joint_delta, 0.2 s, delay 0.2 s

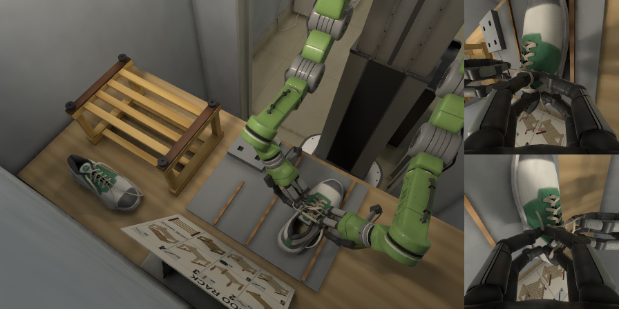R joints -3 -13 50 72 78 -121 -27, 501 -23 111, 10 60 -79, 13 78 61, 0, tips 18 -3 143, 18 8 143, -18 7 144, -18 -4 142. L joints 4 2 47 56 94 -141 -37, 516 80 110, -10 -60 -79, 13 78 -61, 0, tips 18 2 143, 18 -10 144, -18 -6 143, -18 5 142. Torso joints 753. Base. Camera 878 60 1024, -38 -31 -87, -57 82 -4

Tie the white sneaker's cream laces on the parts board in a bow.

R483433503577410599566500t501507496i500488494m500491495r500507497 L486582483398552412453500t500495498i500512495m500511495r500491496 B500500500
